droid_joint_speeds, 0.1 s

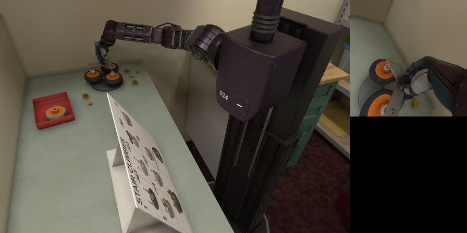R joints -41 64 57 70 42 -67 46, 210 -739 130, 0 0 -100, 13 -99 0, 20, tips 13 22 104, 20 55 105, 6 55 105, -8 35 47, -18 35 43. Torso joints 707. Base. Camera 629 372 746, -47 -60 -65, -80 61 2

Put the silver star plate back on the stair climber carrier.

[0.10, -0.03, -0.21, -0.10, -0.02, 0.17, 0.03, 0.93, 0.000, 0.000, 0.000, 0.000, 0.000, 0.000, 0.000, 0.000, 0.000, 0.000, 0.000, 0.000, 0.000, 0.000, 0.000, 0.000, 0.000, 0.000, 0.00]
